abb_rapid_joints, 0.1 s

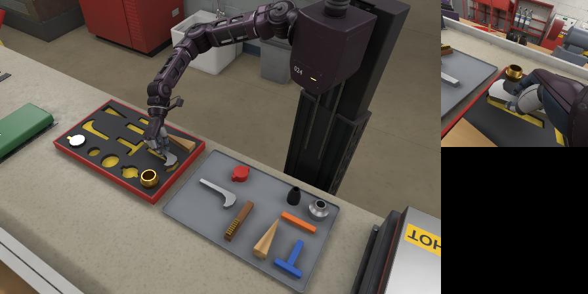R joints 57 54 -74 83 101 -31 -3, 562 -178 63, -4 46 -89, 93 34 13, 6, tips 12 26 105, 13 52 106, 6 37 56, -8 35 50, -18 34 45. Torso joints 741. Base. Camera 861 504 849, -42 -54 -73, -78 62 0
MoveAbsJ [57.5,53.9,-73.9,83.0,101.2,-31.0,-2.9], vmax, fine, tool0;
g_MoveTo 5.6;
Set_thumb [12.4,26.2,105.0];
Set_index [12.8,51.8,105.9];
Set_middle [5.5,37.0,56.1];
Set_ring [-8.4,34.6,50.1];
Set_little [-18.0,33.8,45.4];
Set_torso [741.5];
Set_base [0.0,0.0,0.0];

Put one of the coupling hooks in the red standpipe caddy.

MoveAbsJ [56.4,53.9,-72.9,82.5,103.0,-30.5,-4.3], vmax, fine, tool0;
g_MoveTo 0.0;
Set_thumb [13.3,33.4,103.4];
Set_index [13.9,44.9,103.5];
Set_middle [5.4,36.9,56.4];
Set_ring [-8.5,34.8,49.9];
Set_little [-17.6,33.8,45.4];
Set_base [0.1,0.0,0.0];
